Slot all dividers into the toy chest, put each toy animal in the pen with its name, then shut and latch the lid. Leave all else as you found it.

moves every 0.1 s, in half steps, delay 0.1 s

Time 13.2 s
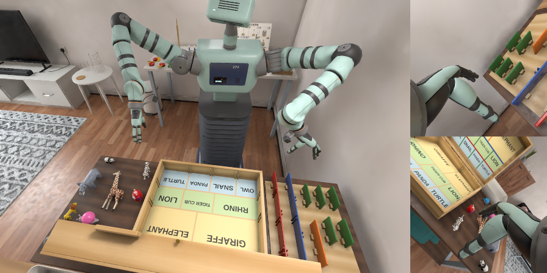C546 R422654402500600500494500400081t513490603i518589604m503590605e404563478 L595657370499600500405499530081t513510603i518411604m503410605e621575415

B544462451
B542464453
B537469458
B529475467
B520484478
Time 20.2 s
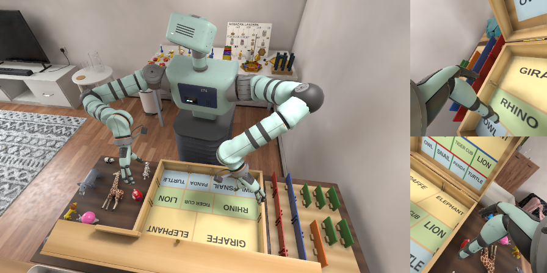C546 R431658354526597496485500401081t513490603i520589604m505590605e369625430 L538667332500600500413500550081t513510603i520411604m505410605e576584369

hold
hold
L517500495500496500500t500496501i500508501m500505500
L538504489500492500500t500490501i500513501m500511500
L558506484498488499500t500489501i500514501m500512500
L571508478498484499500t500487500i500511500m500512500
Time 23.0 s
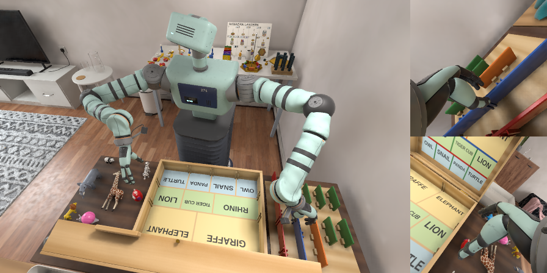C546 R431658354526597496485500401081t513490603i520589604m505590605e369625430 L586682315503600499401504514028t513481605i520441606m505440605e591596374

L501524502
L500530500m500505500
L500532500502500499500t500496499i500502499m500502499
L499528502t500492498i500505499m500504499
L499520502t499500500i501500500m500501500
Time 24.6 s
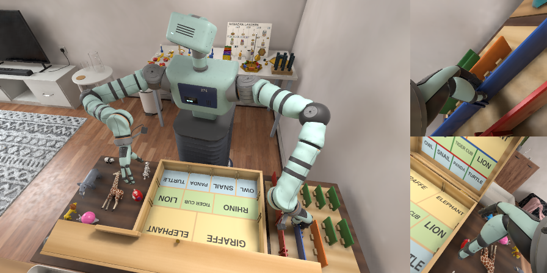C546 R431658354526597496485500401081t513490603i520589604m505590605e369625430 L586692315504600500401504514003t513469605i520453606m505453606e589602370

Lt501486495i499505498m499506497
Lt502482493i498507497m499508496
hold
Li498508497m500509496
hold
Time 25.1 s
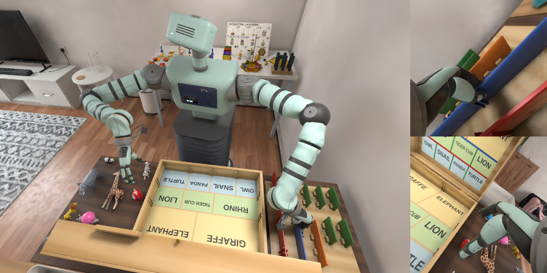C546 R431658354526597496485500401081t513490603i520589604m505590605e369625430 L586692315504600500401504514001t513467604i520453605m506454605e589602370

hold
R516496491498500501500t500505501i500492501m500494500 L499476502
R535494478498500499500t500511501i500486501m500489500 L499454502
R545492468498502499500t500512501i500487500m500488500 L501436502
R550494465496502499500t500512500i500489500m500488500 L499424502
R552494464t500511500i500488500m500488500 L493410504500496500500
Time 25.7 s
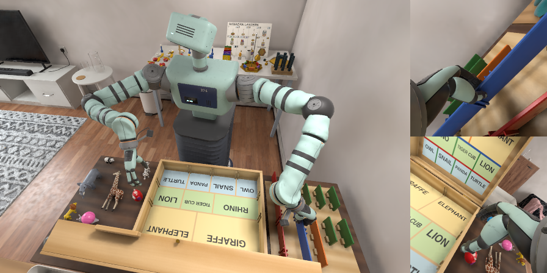C546 R439657348526596495484499401063t513501605i520575605m505578605e373626423 L587682315504600500401504514001t513467604i520453605m506454606e591598373

R551492467495502497500t500512500i500488500m500488500 L486406508500490500500
R544492471t500512500i500495500m500488500 L469432515500480500500
R533494478t500509500i500495500m500495500 L450464521499470498500
R518496489498500499500t500503500m500496500 L442486523499466498500
Rt500499500i500499500m500499500 L443494525500464500500
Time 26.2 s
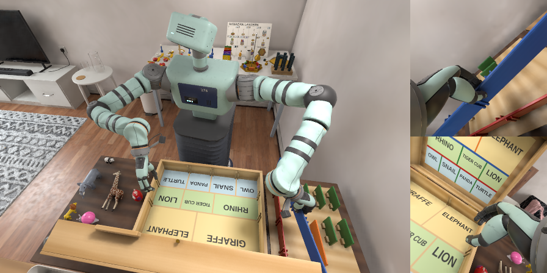C546 R450657340527596493483497401035t513516605i520563605m505563605e383628412 L580666317504600499400504500001t513467604i520453605m506454606e589589375

Rt500507499i500496499m500495499 L443496525502464499500
R499496504498500501500t500502500i500499500m500499500 L441496525500466500500
Rt500506499i500497500m500497499 L441496525500466500500
Rt500498500i500501500m500501500 L442496523500464500500
Ri500501500 L440498521500464500500
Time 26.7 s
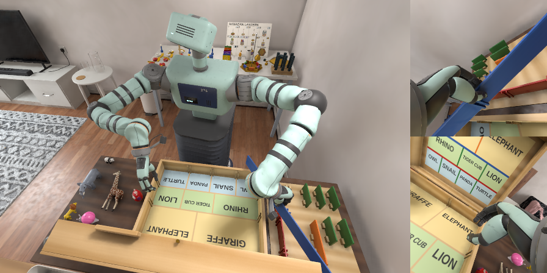C546 R451657339527596492483496401026t513521604i520559605m505559605e384628411 L563665324504600500407504464001t513467604i520453605m506454606e580589369

L435498521500464500500
L433498519500466500500
L430498518500466500500
L427498514500464500500
L425500513500464500500
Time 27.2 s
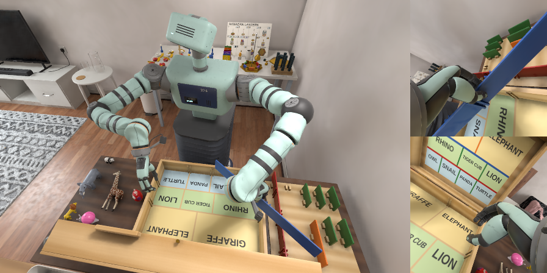C546 R451657339527596492483496401030t513518604i520560605m505561605e384628411 L544666329505600501424504435001t513467604i520453605m506454606e569592364

L422500512500466500500
L419500508500466500500
L417500507498466501500
L415500508498466501500
L417500507498466501500
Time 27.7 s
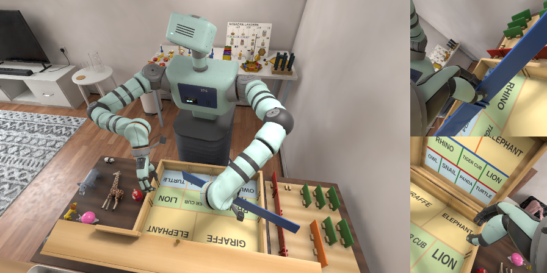C546 R451657339527596492483496401030t513518604i520560605m505561605e384628411 L522667331505600503450505414001t513467604i520453605m506454606e555599359

L417500507499466502500
L421500508499466502500
L427500508498468501500
L441500506498476501500
L460498505498484501500t501485494i499507497m498509495
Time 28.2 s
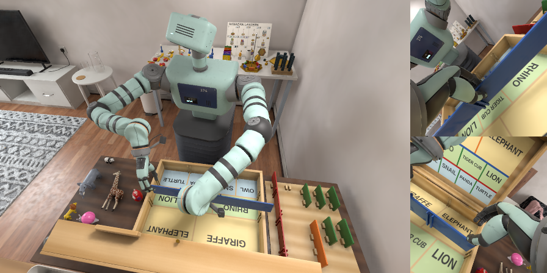C546 R451657339527596492483496401030t513518604i520560605m505561605e384628411 L500667332504600504479504402001t513467604i520453605m506454606e541607358

L480498504499490502500
hold
hold
hold
L501496504
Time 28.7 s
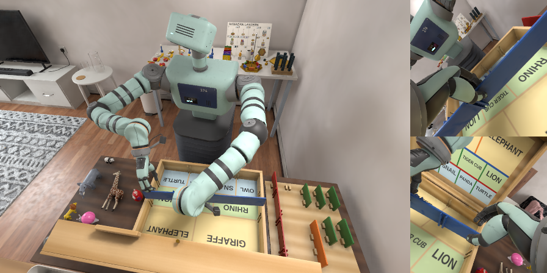C546 R451657339527596492483496401030t513518604i520560605m505561605e384628411 L496668332503600503485504401001t513467604i520453605m505454605e538609358

hold
hold
L504498505
hold
hold
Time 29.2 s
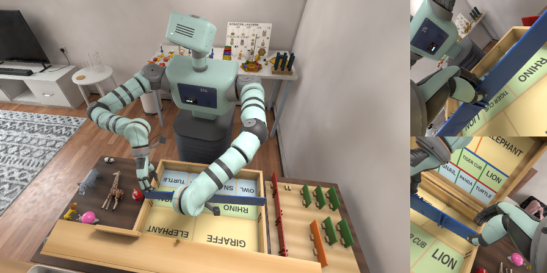C546 R451657339527596492483496401030t513518604i520560605m505561605e384628411 L496668332503600503485503401001t513467604i520453605m505454605e538609358

hold
R500508492498494501500 Lt500485494m500508496
R499520482496488501500t500502500i500498500m500498500
R501530487496490501500t500505500i500495500m500496500 L501496504
R501540496m500496500
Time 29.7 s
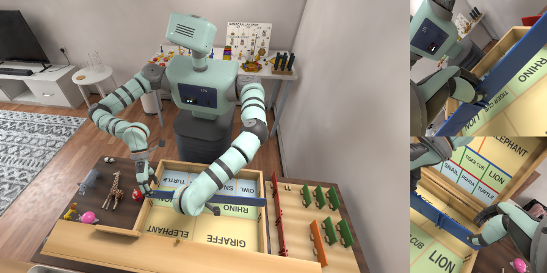C546 R450660337527596492489495401028t513519604i520559605m505560605e384630411 L496668332503600503485503401001t513467604i520453605m505454605e538609358

R501540502t500504500i500496500m500496500
R501532504t500501500i500499500m500499500
R501518502t500506498i500497499m500497499
R501504502t500499500i500499500m500500501
Rt500505499i500497499m500498499
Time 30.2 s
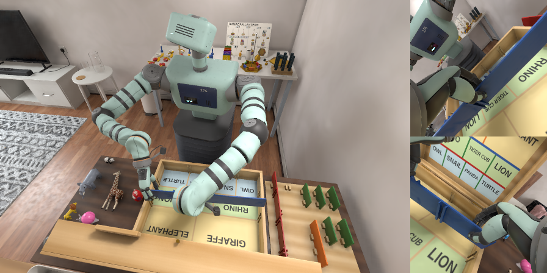C546 R450669336527596491490494401018t513524604i520554605m505555605e385636413 L496668332503600503485503401001t513467604i520453605m505454605e538609358

Rt500498501i500500501m500499501
Rt500502501i500497501m500496501
Rt500502501i500497501m500496501
Rt500504501i500494500m500494500
Rt500505500i500493499m500494499
Rt500506500i500493500m500494500
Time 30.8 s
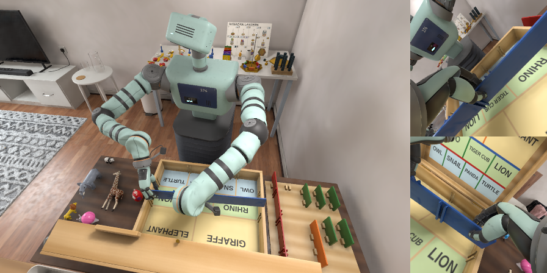C546 R450669336527596491490494401010t513527605i520550606m505550606e385636413 L496668332503600503485503401001t513467604i520453605m505454605e538609358

Rt500506500i500494500m500495500
Rt500502499i500498499m500499499
Rt501508497i499496498m500497498
Rt501515494i498494497m500495497
Rt502519492i498493496m499494496
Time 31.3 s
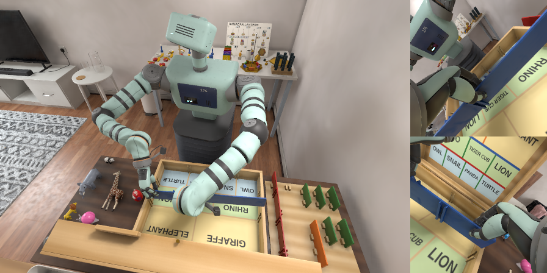C546 R450669336527596491490494401003t513529605i520544606m505545605e385636413 L496668332503600503485503401001t513467604i520453605m505454605e538609358

Ri498494496m499495497
Rt502518493
Ri498493496
Rt502516494i498492496
L501498504502502499500
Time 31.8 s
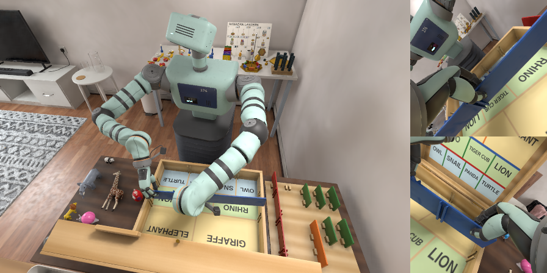C546 R450669336527596491490494401001t513531604i520545605m505545604e385636413 L496668332503600503485503401001t513467604i520453605m505454605e538609358

R504504505504502501500 L502508501504504501500
R505514509506506500500 L504516499506506500500
R504518507506506500500 L504520499506506500500
R502518506504504501500 L502520501504504501500
R499514504 L501514504
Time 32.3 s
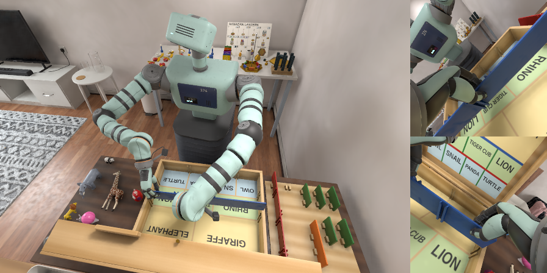C546 R451672337527596494487498401001t513531604i520545605m505545604e386637412 L496671331503600508481508402001t513467604i520453605m505454605e534612358

R497508503 L499508504
R497504503 L498504507
R497502503501500502500 L498504507
R499500502 L501504504501500502500
R501500502501500502500 L503504503501500504500
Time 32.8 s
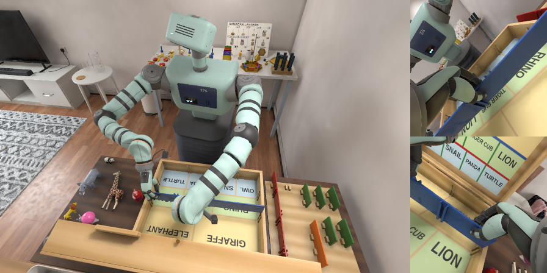C546 R450675338526596495486499401001t513531604i520545605m505545604e386639413 L495675331503600508480509402001t513467604i520453605m505454605e532614359

R501504502501500504500 L502508506499500504500
R502508501 L502512506
R502518501 L504520505501500502500
R501528502 L504528505
R501534502 L501534504
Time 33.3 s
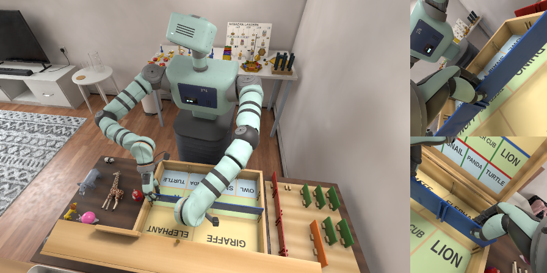C546 R451677338524597496486499401001t513531604i520545605m505545604e387640412 L496678331500600509480508402001t513467604i520453605m505454605e532617359

R501538504 L502538506
R501538504 L504538505
R501536502 L502536506
R502528501 L502528506
R501518502 L502518506
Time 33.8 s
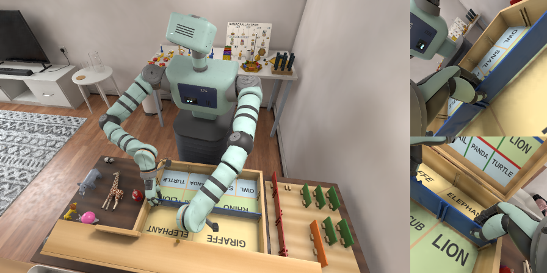C546 R451688338524597496486499401001t513531604i520545605m505545604e388646414 L496689331500600509480509402001t513467604i520453605m505454605e529625360

R501508502 L504506505
L504500505
hold
hold
Rt501508497i499496498m500497499 L503502503t500492498i499504499m500504498
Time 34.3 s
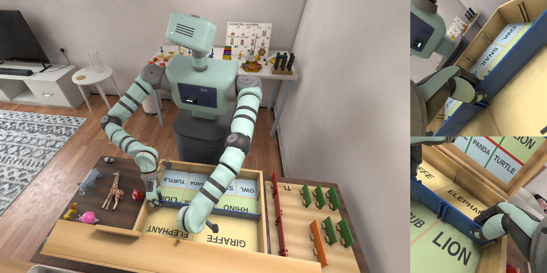C546 R451692338524597496486499401001t513531604i520545605m505545604e389648415 L496692331500600509480509402001t513467604i520453605m505454605e528627361

Rt500501500i500500501m500499500 Lt500501500i500501500m500501500
Rt500499500i500501500m500501500 Li500499500m500499500
Rt500498500i500501500m500502500 Lt500501500i500498500m500498500
R502498501i500502499m500502499 Lt500501500i500498500m500498500
Rt500498500i500503500m500503500 Lt500503500i500497500m500497500
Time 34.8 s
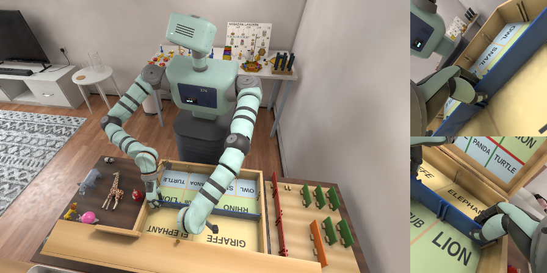C546 R451692338524597496486499401005t513529605i520546605m505547605e389648415 L496693331500600509480509402005t512469605i520451606m506452606e527627361

Rt500496500i500506500m500505500 Lt500505500i500495500m500494500
Rm500505501 Li500496500m500496500
Rt500498500 Li500498500
hold
R501486502 L502484506
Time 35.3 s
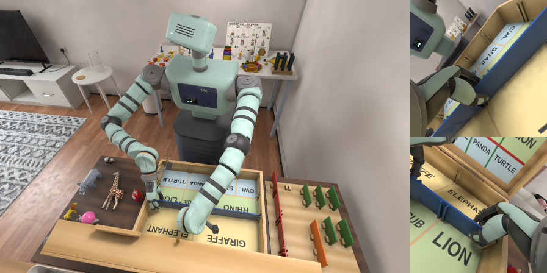C546 R451692338524597496486499401015t513525605i520552605m505552605e389648415 L496693331500600509480509402015t512474605i520447606m506447606e527627361

R501466502 L502464508
R501446502t500495500i500506500m500506500 L504444507t500505500i500496500m500495500
R501434502t500491500i500510500m500510500 L505432505t500507500i500494500m500493500
R498422507 L517436501500492500500
R487412512 L537452498500478500500
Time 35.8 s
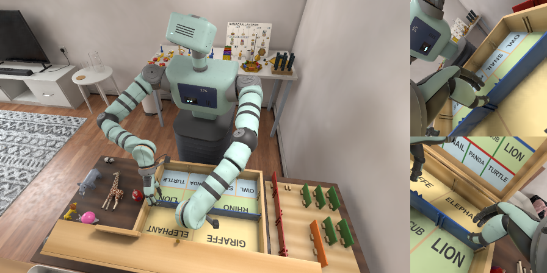C546 R451680338524597496486499401028t513519605i520559605m505559605e387643413 L496681331500600508481508402024t512479605i520442606m506442606e532619359

R472416525 L552470493500468500500
R452434543502502499500 L558486492502466499500
R438450553 L558494492501466498500
R436462552 L556496492499466498500
R446474544 L556498492499464498500
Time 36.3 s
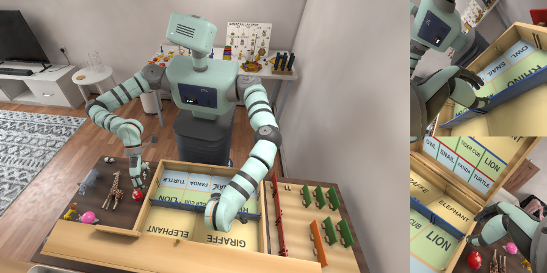C546 R439662347524597495485499401034t513516605i520562605m505562605e377631420 L510676328498600508511508401028t512481605i520441606m506440606e550615357

R462482534502502499500 L557498490499464498500
R477488521 L559498489500466500500
R490494509502500499500 L557498490500466500500
L557498488498464499500
L557498490498464499500
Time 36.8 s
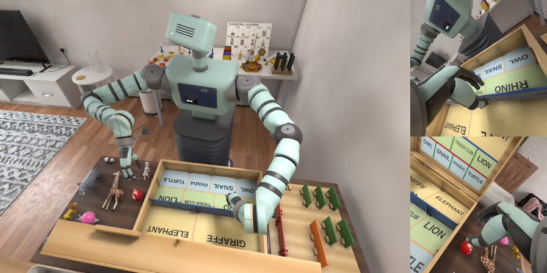C546 R431659353525597496484500401034t513516605i520562605m505562605e369627429 L525676325497600507540508409028t512481605i520441606m506440606e568616360

L556496490500466500500
L556496490500466500500
L556496490499464498500
L557498490499464498500
L557498490498466499500
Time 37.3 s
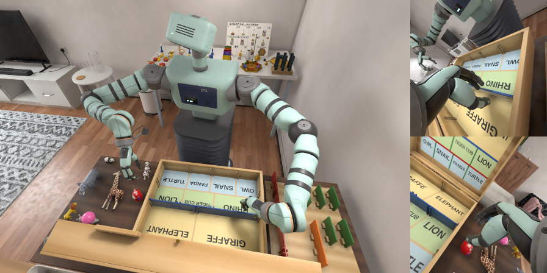C546 R431659353525597496484500401034t513516605i520562605m505562605e369627429 L542676321496600505572506430028t512481605i520441606m506440606e582616365

L556496490498466499500
L554496491499466498500
L556498490499466498500
L555496489500466500500
L555496489500464500500
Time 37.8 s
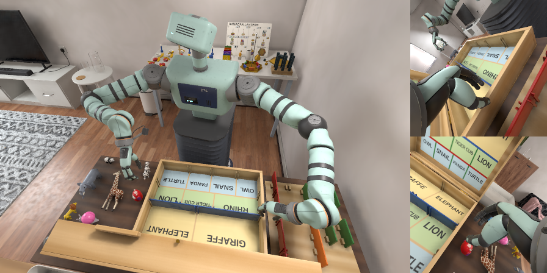C546 R431659353525597496484500401034t513516605i520562605m505562605e370627429 L558676317496600503590505458028t512481605i520441606m506440606e593616372

L554502491498466499500
L550512492498468499500
L538522493499476498500
L520530498499486498500
R499498502 L506526500
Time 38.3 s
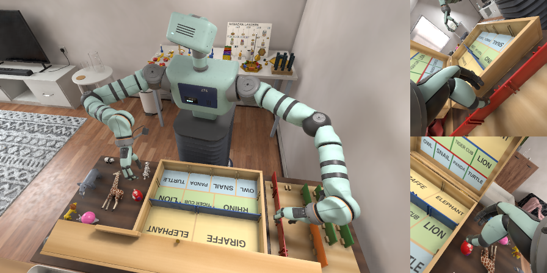C546 R431659353525597496484500401034t513516605i520562605m505562605e370627429 L570680314496600501599504484028t512481605i520441606m506440606e599617376

L501510502
hold
hold
hold
hold
L496496501
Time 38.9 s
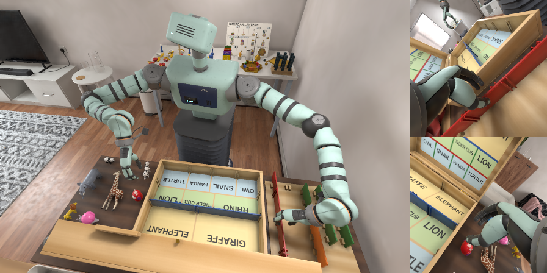C546 R431659353525597496484500401034t513516605i520562605m505562605e370627429 L571683314497600501599503486028t512481605i520441606m506440606e599619377

hold
hold
hold
L499516504t500494500i500506500m500506500
L497536505
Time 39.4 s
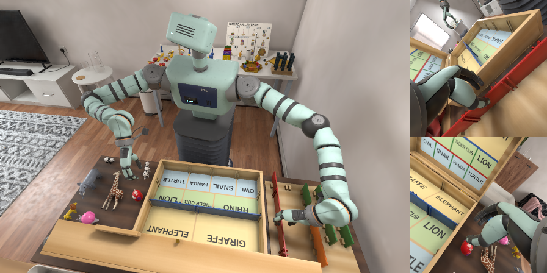C546 R431659353525597496484500401034t513516605i520562605m505562605e370627429 L571683313497600501599503486028t512481605i520441606m506440606e599619376

L497542503498498501500t500497500i500503500m500503500
L499534502t501494499i499503499m500503499
L499518504t500498500i500501500
Lt501496499i499503499m500503499
Lt500501500i500500501m500501500
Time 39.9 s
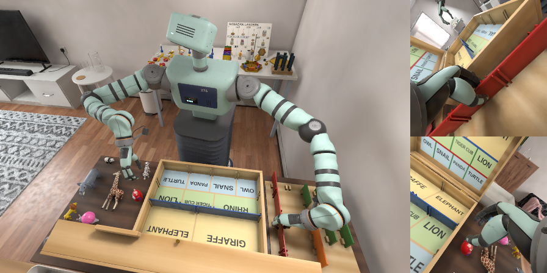C546 R431659353525597496484500401034t513516605i520562605m505562605e370627429 L570693314496600500599504486014t513474604i520447605m506447605e597624376

Lt500499500i500502500m500502500
Lt500497500i500504500m500504500
Li500506499m500504500
Lt500496500i500505500m500505500
Li500504500m500505500
Lt500497500i500505500m500505500
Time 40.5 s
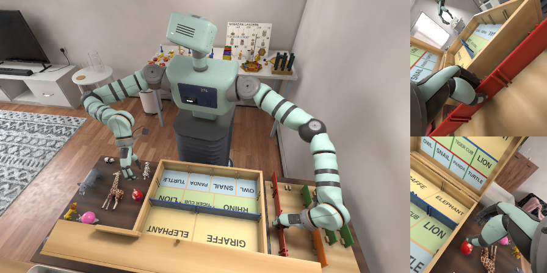C546 R431659353525597496484500401034t513516605i520562605m505562605e370627429 L570692314496600500599504486005t513470604i520452605m506452605e597624376

Lt500498499i500501499m500501499
Lt501492497i499503498m499502498
Lt501485494i498505497m499505496
Lt502485494i498507497m499506497
L499496502
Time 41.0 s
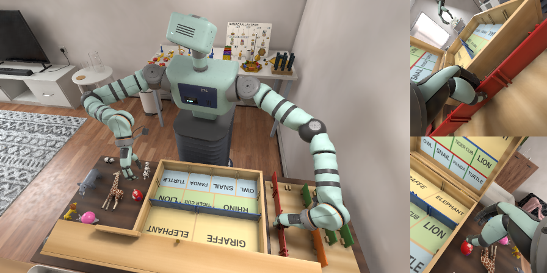C546 R431659353525597496484500401034t513516605i520562605m505562605e370627429 L570693314496600500599504486002t513468604i520454605m505454605e597624376

hold
Lm500507497
Lt501487495
hold
R503496503t500502500i500498500m500498500 L499492504
R520496511498500499500t500505500i499498500 L499474504
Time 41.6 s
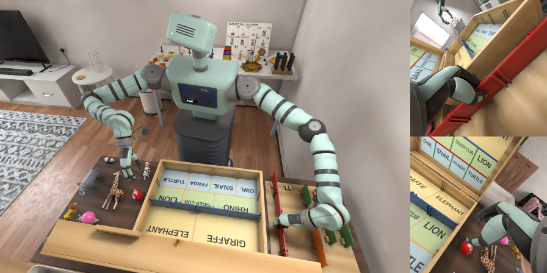C546 R431659353525597496484500401034t513516605i520562605m505562605e369627429 L570693314496600500599504486001t513468603i519454605m506454605e597624376

R538494518t500502500i500498500 L499452502
R552492523498500499500 L499432502
R559494525497500497500t500499500 L500418506
R562492526497500497500 L501406516
R560492527497500497500 L504408534
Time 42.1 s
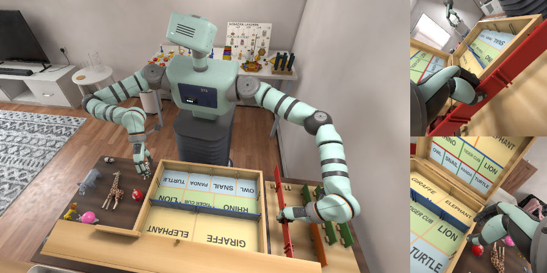C546 R443658357526596494484498401029t513519605i520560605m505561605e373627424 L570679314497600500599503486001t513468603i519454605m506454605e600617378

R552492523 L507438569500502500500
R541494520498500499500 L508472600502506499500
R522494512 L496490609502514499500
L478496604502522501500
L459498582502528501500
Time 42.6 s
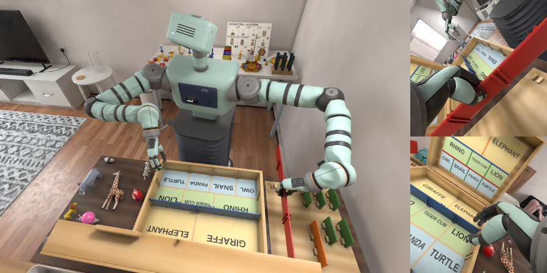C546 R455657362528596492484496401029t513518605i520560605m505561605e378628417 L571666336498600500598502479001t513468603i519454605m506454605e612603394

L445498555502534499500
L436498533504538499500
L435500519504538501500
L437500514502538501500
Re498502501 L435498512500538500500e469518451
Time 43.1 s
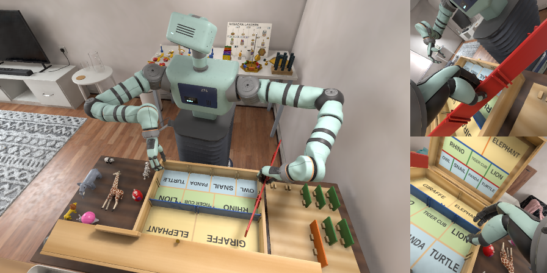C546 R455657362528596492484496401029t513518605i520560605m505561605e378628417 L555667347498600502586503448001t513468603i519454605m506454605e611604393

L435496512500536500500
L435496512500536500500
L435498512500536500500
L435498512500536500500
L436496510500536500500
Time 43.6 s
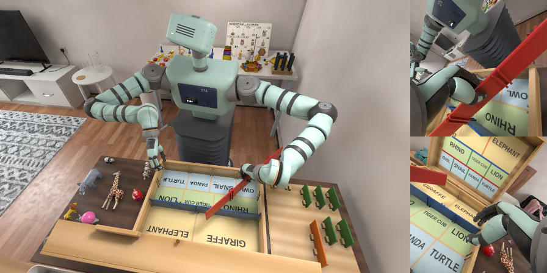C546 R455657362528596492484496401029t513518605i520560605m505561605e378628417 L540667350499600503565503424001t513468603i519454605m506454605e602609380

L436498510502536499500
L437498512502536499500
L435498512500536500500
L435498512498536501500
L437498512500536500500
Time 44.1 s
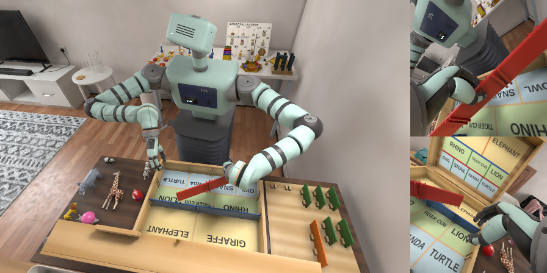C546 R455657362528596492484496401029t513518605i520560605m505561605e378628417 L520668352501600504531503405001t513468603i519454605m506454605e586612367

L437496512500536500500
L437498512500536500500
L439498511500534500500
L443498512500532500500
L455498511498526501500
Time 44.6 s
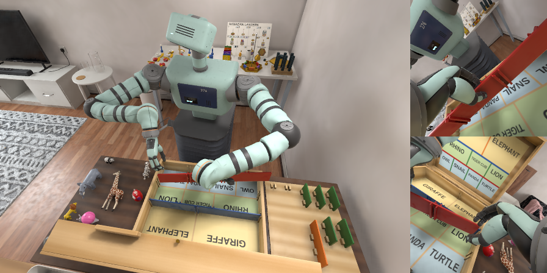C546 R455657362528596492484496401029t513518605i520560605m505561605e378628417 L503668355503600504497504400001t513468603i519454605m506454605e565612359

L469496507498518501500
L487496504500510500500
hold
hold
hold
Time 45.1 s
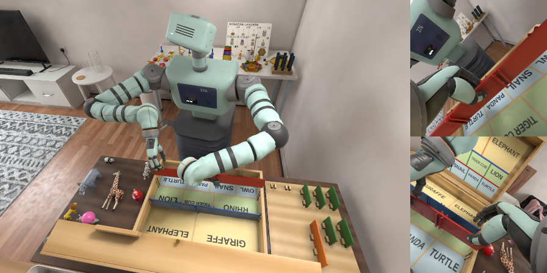C546 R455657362528596492484496401029t513518605i520560605m505561605e378628417 L497668356503600504485504401001t513468603i519454605m506454605e555611357

hold
L501498502
L502498501
hold
hold
hold
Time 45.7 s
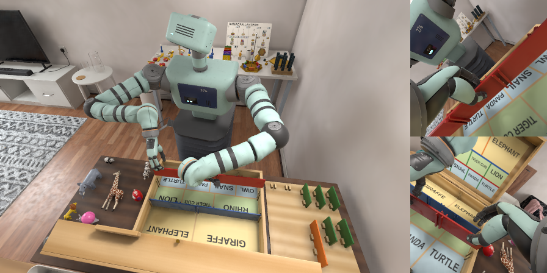C546 R455657362528596492484496401029t513518605i520560605m505561605e378628417 L497668356503600504485504401001t513468603i519454605m506454605e555612357

R502510501497498503500t500505500i500495500m500495500
R504522501495498505500 Lt502487495i499506498m498507496
R504530501497500505500t500505500i500495500m500495500
R502534501499500502500i499499500m500499500
R501534502t501508498i499496499m500497499
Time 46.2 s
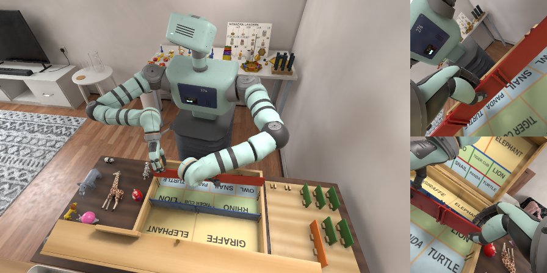C546 R455663362525596490485494401019t513523605i520555605m505556605e379631417 L497668356503600503485504401001t513468603i520454605m504454604e555612357

R501528502t501513496i499493498m500494498
R501514504t501514496i499493498m500493498
R501502504t499495502i501502501m501501501
Rt499490503
Rt499494502i501503501m500502501
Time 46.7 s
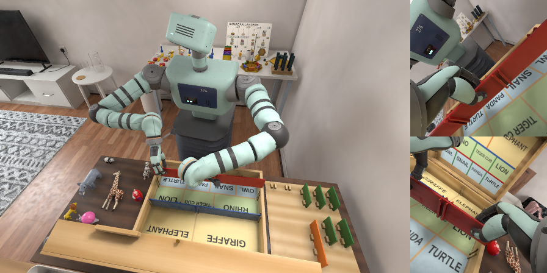C546 R455668362525596490485494401008t513531603i520552605m505552605e379636418 L497668356503600503485504401001t513468603i520454605m504454604e555612357

Rt501506498i499497499m500496499
Rt500502500i500498500m500498500
Rt500504500i500496500m500496500 Lt501487496
Rm500496501
Rt500503500i500496500m500495500
